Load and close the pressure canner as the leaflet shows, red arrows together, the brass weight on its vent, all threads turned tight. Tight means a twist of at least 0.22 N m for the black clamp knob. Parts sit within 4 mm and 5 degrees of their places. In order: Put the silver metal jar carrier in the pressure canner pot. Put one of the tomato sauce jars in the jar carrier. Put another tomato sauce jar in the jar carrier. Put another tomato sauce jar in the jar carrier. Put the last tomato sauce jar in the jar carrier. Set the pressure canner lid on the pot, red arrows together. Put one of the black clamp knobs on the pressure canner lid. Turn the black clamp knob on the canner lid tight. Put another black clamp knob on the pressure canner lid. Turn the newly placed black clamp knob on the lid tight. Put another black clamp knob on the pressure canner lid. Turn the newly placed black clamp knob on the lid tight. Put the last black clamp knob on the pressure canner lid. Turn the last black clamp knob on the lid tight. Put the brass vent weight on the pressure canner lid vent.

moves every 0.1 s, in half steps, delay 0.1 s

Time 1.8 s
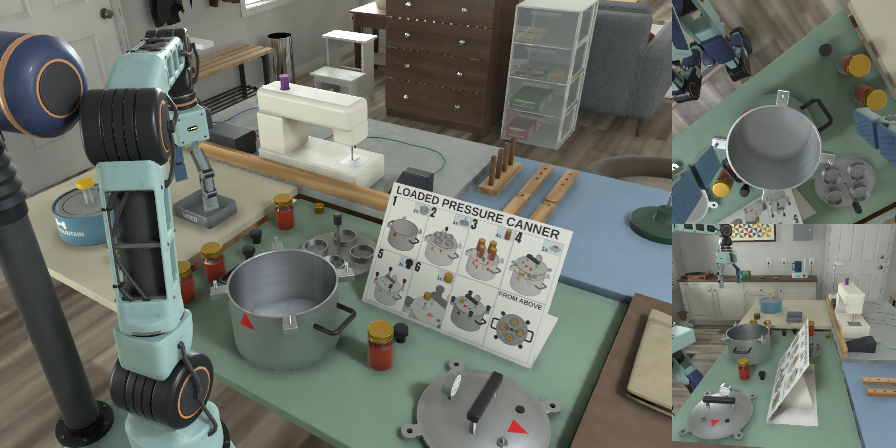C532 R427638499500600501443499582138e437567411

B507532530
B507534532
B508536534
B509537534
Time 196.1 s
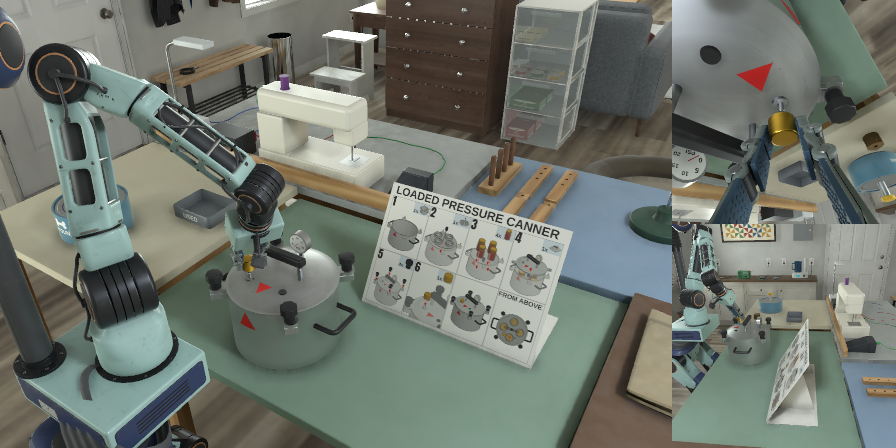C532 R450678497477585548410501456029e393570475

hold
R500500500
R497504499
R496508498
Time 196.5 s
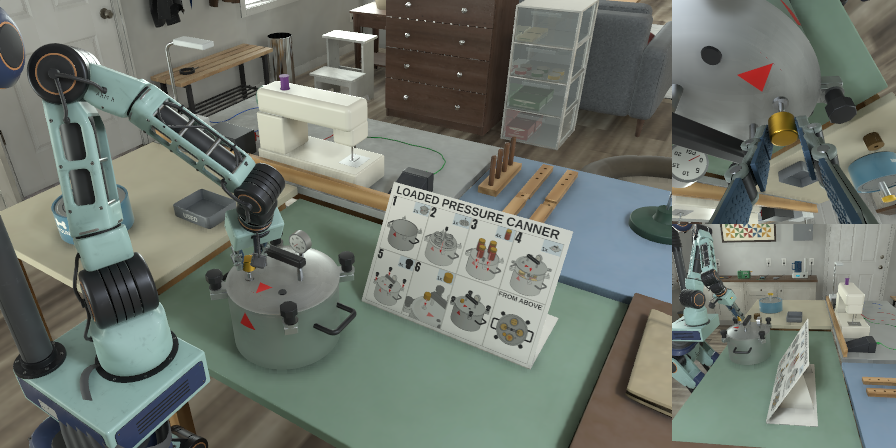C532 R450678497477585548410501456029e393570475

R498510497
R501510497
R500510500
R500510500
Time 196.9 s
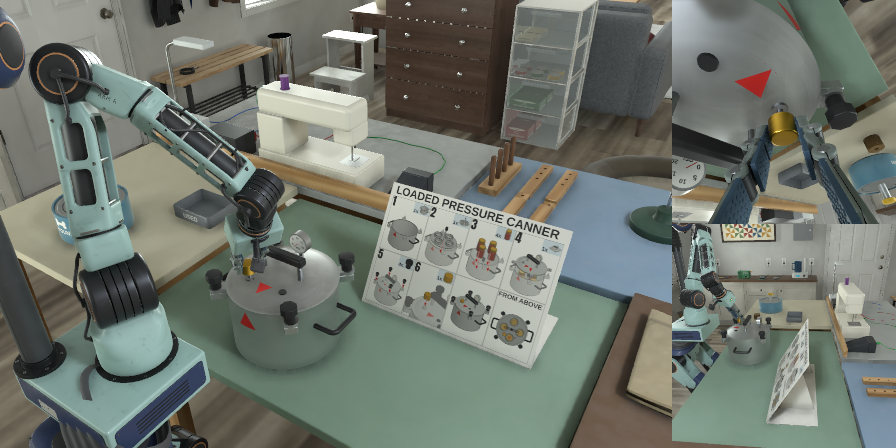C532 R449680497477585548410501456029e394570474

R500510500
R500510500
R500510500e510498497
R500510500e510498497
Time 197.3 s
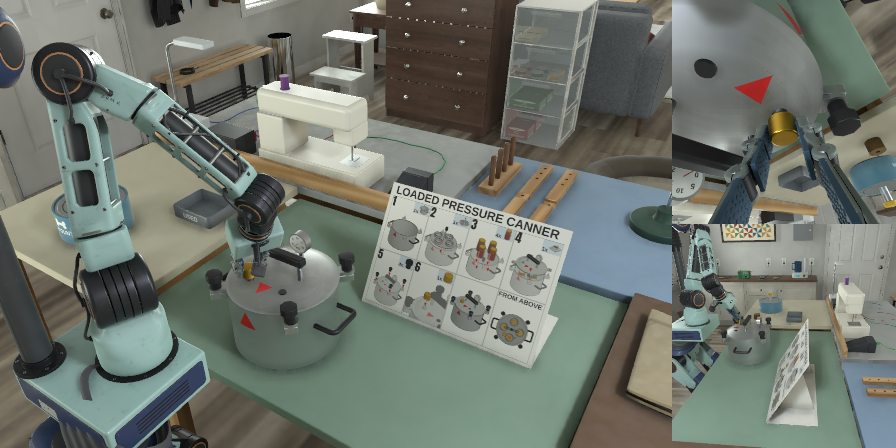C532 R449682497477585548410501456029e396569472

R500510500e510498494
R502508499e506498494
R500500500e498500501
hold
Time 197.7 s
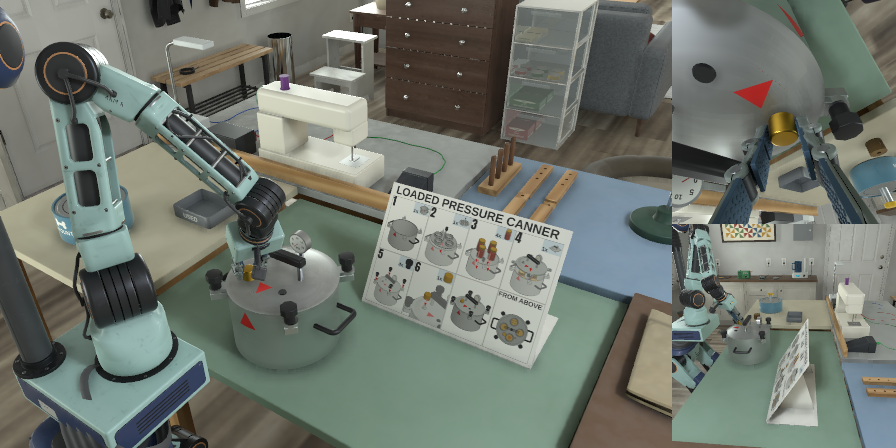C532 R449684497477584548410501456029e398568470

hold
hold
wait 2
R500500500500500500515
hold
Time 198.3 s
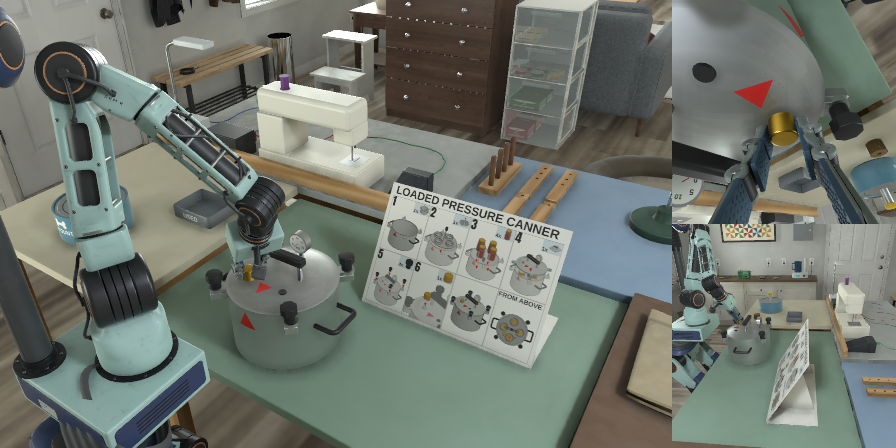C532 R449684497477585548410501456029e398568471

hold
hold
hold
hold
R500490500
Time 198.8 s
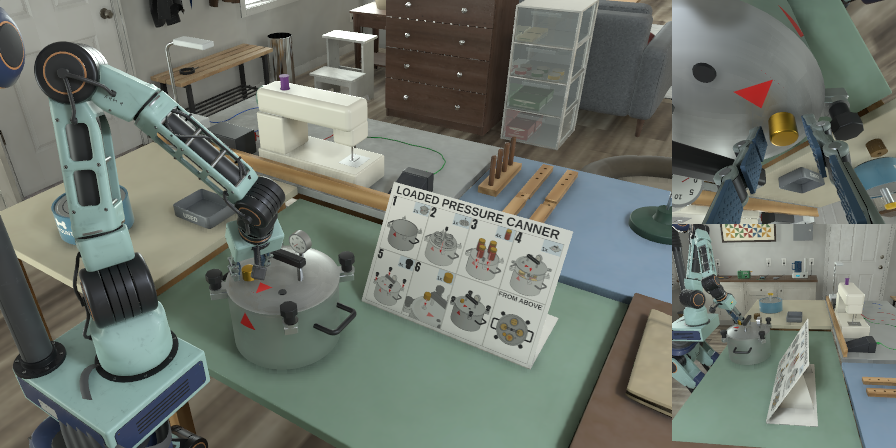C532 R449684497477585548410501456044e398568471

R500478500
R502462499
R503448498500500500536e464516530
R508436493e468516528
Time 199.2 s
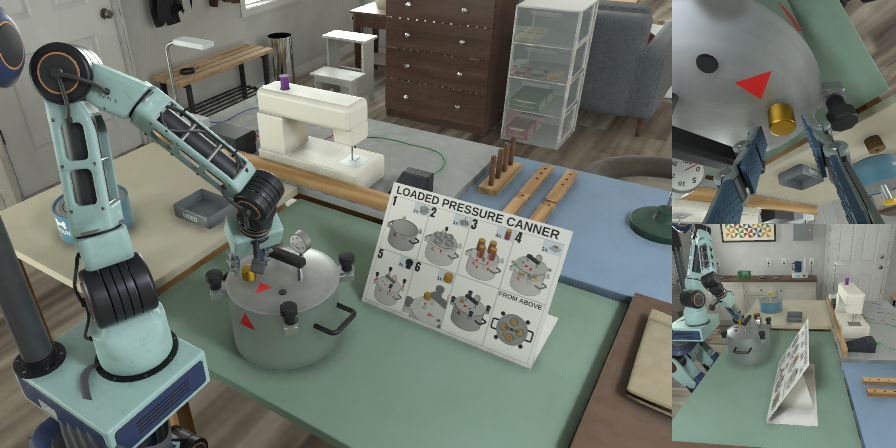C532 R449679497478585548410501457044e393570474

R515426486e481510516
R527424475e501498497
R535430465e520490483
R541442462e533486474
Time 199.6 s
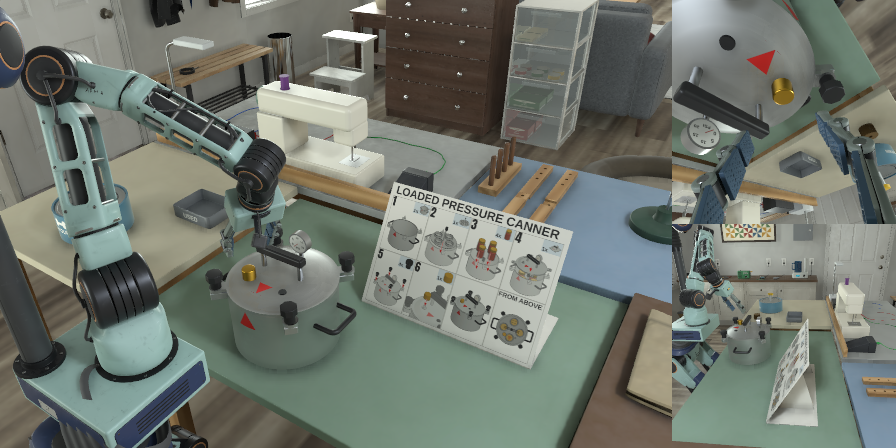C532 R453664494478585548410501457079e388572478

R541456462e538488478
R531470470e532492484
R521482481e521494485
R510492489
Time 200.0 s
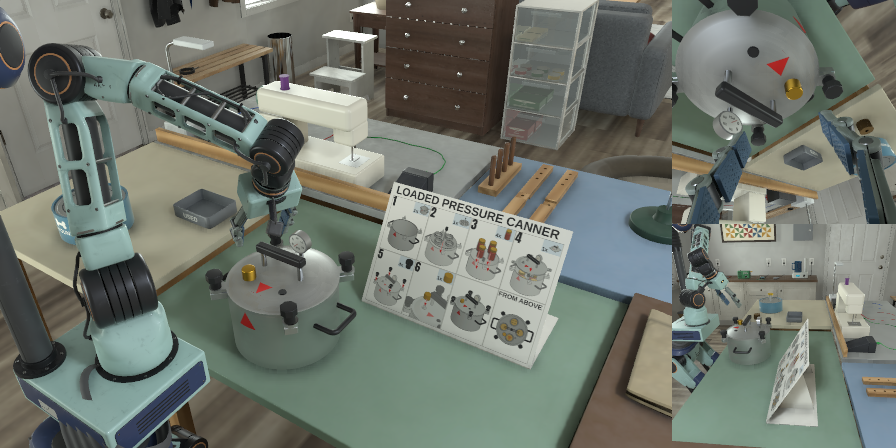C532 R461654486478585548410501457080e395570474

hold
hold
hold
hold
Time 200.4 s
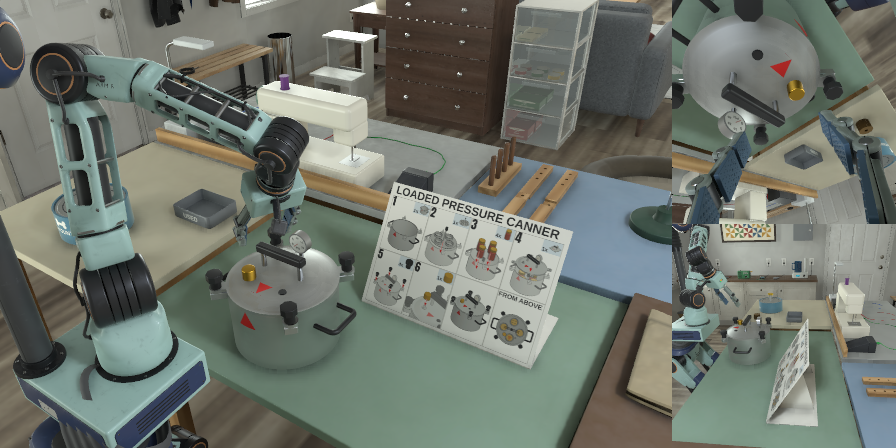C532 R462653485477585548410501457080e396569473

hold
hold
hold
hold
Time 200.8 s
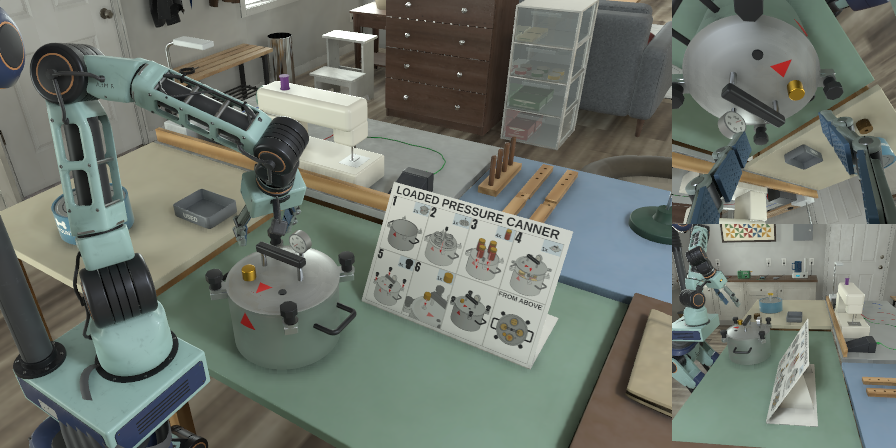C532 R462653485478585548410501457080e396569473

hold
hold
hold
hold
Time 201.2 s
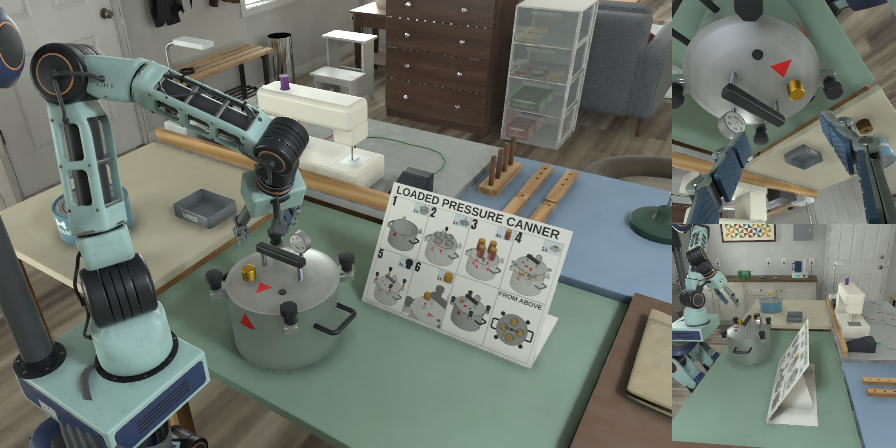C532 R462653485478585548410501457080e396569473

done
